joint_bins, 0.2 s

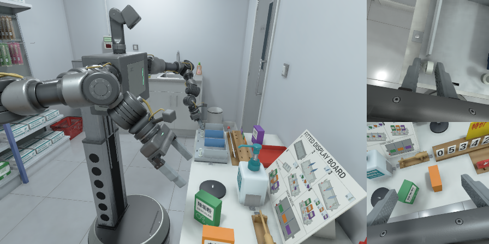R joints 65 97 -57 122 -56 -12 -67, 472 -550 291, 70 0 -72, 0 -100 0, 110. L joints 81 56 -120 123 -42 -48 -36, 457 347 26, 47 3 -88, 5 -100 0, 26. Torso joints 788. Base. Camera 544 -998 607, -15 91 -38, 99 17 1

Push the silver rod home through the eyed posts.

128 128 128 128 128 128 128 255 130 128 128 130 124 128 131 61 128 128 128 128
